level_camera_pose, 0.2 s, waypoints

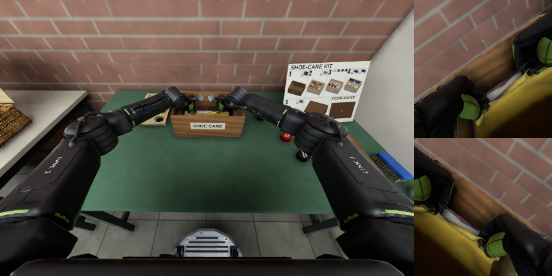R 66 478 609, -16 98 15, -12 -17 98, 0, tips 16 44 122, 20 58 125, 4 56 125, -13 52 122, -28 54 109. L -74 478 610, 16 98 15, -11 17 -98, 0, tips 15 -39 124, 21 -50 126, 4 -47 125, -13 -47 122, -28 -49 109. Base. Head 0 49. Camera 528, 0 75 66, 100 0 0
R516619402484598515488483598000t500500500i500500500m500500500r500500500l500500500 L482620403516598515489517402000t500500500i500500500m500500500r500500500l500500500 B500500500 E500500

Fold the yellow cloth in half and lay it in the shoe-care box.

Rt501511496i500492497m500496498 L482619403516598515490517402000t501483494i499512495m501504498
